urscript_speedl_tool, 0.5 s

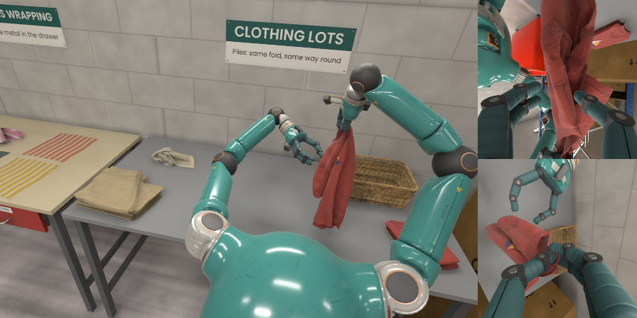R 356 362 840, 14 79 60, 20 -61 76, 0, tips 0 -7 144, 12 -4 143, -12 5 147. L 302 515 876, 57 35 -74, 79 1 61, 47, tips 0 33 146, 12 -31 146, -12 -31 146. Base. Camera 828, 2 52 85, 100 -4 0

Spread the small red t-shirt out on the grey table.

speedl(in_tool([0.000, 0.000, 0.000, 0.00, 0.00, 0.00]), a=5) # right
rq_move(255) # right
set_thumb([0.000, 0.000, 0.000]) # right
set_index([0.000, 0.000, 0.000]) # right
set_middle([0.000, 0.000, 0.000]) # right
speedl(in_tool([0.001, 0.002, 0.063, 0.00, 0.00, 0.00]), a=5) # left
rq_move(159) # left
set_thumb([0.000, 0.000, 0.000]) # left
set_index([0.000, 0.000, 0.000]) # left
set_middle([0.000, 0.000, 0.000]) # left
set_base([0.000, 0.000, 0.000])
